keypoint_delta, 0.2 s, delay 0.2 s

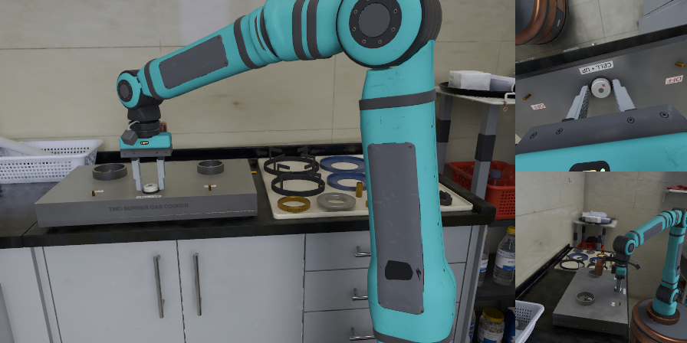R -260 313 901, -1 100 0, -99 -1 -10, 42. Camera 402, 0 30 95, 100 2 0

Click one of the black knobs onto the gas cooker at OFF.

R501487501496500499504500500
